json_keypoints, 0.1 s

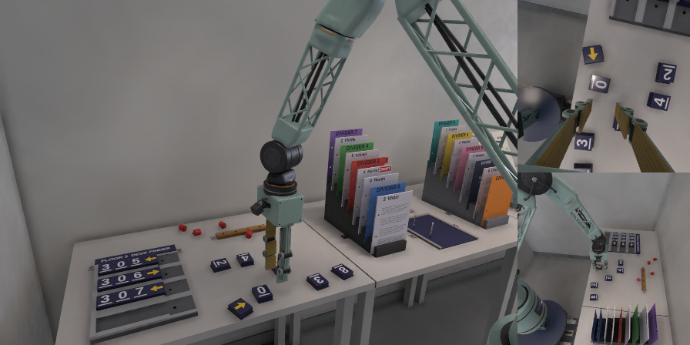R 631 183 66, 2 2 -100, 98 -20 1, 59. Base. Camera -17 749 639, 75 -58 -31, -61 -79 0
{"arm": {"points": [629.2, 180.8, 185.7, 592.7, 191.0, 65.2, 669.8, 174.9, 66.2]}, "base": [0.0, 0.0, 0.000]}

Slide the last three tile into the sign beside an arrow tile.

{"arm": {"points": [598.2, 125.7, 184.7, 559.2, 133.4, 64.8, 636.6, 118.7, 64.6]}, "base": [-0.1, 0.0, 0.000]}
